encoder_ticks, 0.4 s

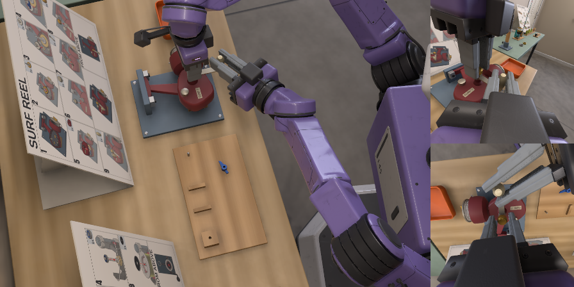R joints 142 40 59 80 81 128 -27, 512 -255 118, 0 0 -100, -26 97 0, 26. L joints 142 -4 68 101 -139 -39 131, 452 -266 122, 63 -76 -17, -77 -64 0, 17. Torso joints 465. Base. Camera 491 477 1321, -1 -42 -91, -100 8 -3
3665,2504,2715,2962,2966,3502,1737,26,3662,2002,2822,3193,468,1608,3539,17,465,0,0,2048

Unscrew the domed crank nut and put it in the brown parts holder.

3646,2512,2743,2963,2936,3520,2384,26,3662,2002,2822,3193,469,1608,3539,0,465,0,0,2048
